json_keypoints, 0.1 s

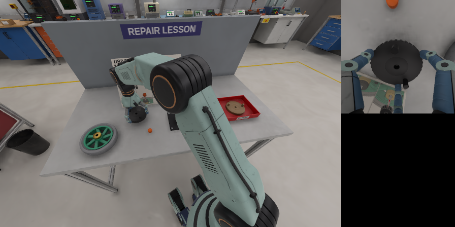R 541 158 50, 0 0 -100, 30 95 0, 109, tips 0 -66 147, 52 30 147, -54 31 147. Base. Camera 51 175 556, 59 -30 -75, -45 -89 0
{"arm": {"points": [541.6, 157.9, 169.8, 521.8, 96.1, 50.0, 560.5, 219.1, 49.6], "thumb": [0.0, -65.6, 147.5], "index": [52.0, 29.6, 147.4], "middle": [-53.7, 31.0, 147.0]}, "base": [0.0, 0.0, 0.000]}

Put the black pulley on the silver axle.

{"arm": {"points": [523.2, 125.9, 214.8, 505.5, 71.1, 95.0, 539.7, 180.0, 94.6], "thumb": [0.0, -43.5, 147.6], "index": [25.3, 15.5, 145.3], "middle": [-25.2, 11.7, 144.0]}}
